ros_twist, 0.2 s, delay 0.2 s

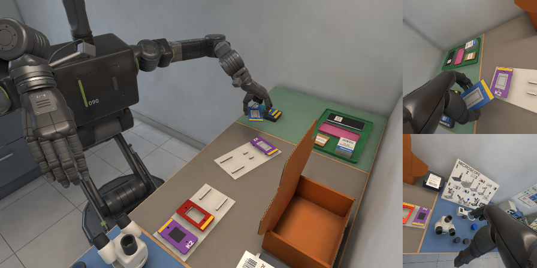R 508 -205 1104, 0 0 -100, 99 -17 0, 96, tips 15 -12 123, 21 106 124, 4 106 125, -13 107 122, -28 104 102. L 441 451 892, 0 0 -100, -72 -69 0, 51, tips 15 -14 125, 24 -80 125, 6 -80 125, -10 -42 56, -22 -42 51. Base. Camera 948 -251 1438, -61 51 -61, 65 76 -2

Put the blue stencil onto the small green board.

right_twist: {linear: {x: 0.000, y: 0.002, z: 0.000}, angular: {x: 0.00, y: 0.00, z: 0.00}}
right_gripper: {position: 0.096}
right_thumb: {thumb_x: 0.000, thumb_y: 0.000, thumb_z: 0.000}
right_index: {index_x: 0.000, index_y: 0.000, index_z: 0.000}
right_middle: {middle_x: 0.000, middle_y: 0.000, middle_z: 0.000}
right_ring: {ring_x: 0.000, ring_y: 0.000, ring_z: 0.000}
right_little: {little_x: 0.000, little_y: 0.000, little_z: 0.000}
left_twist: {linear: {x: -0.086, y: 0.212, z: -0.001}, angular: {x: 0.02, y: 0.02, z: 1.27}}
left_gripper: {position: 0.036}
left_thumb: {thumb_x: 0.000, thumb_y: 0.000, thumb_z: 0.000}
left_index: {index_x: 0.000, index_y: 0.000, index_z: 0.000}
left_middle: {middle_x: 0.000, middle_y: 0.000, middle_z: 0.000}
left_ring: {ring_x: 0.000, ring_y: 0.000, ring_z: 0.000}
left_little: {little_x: 0.000, little_y: 0.000, little_z: 0.000}
cmd_vel: {linear: {x: 0.000, y: 0.000}, angular: {z: 0.00}}
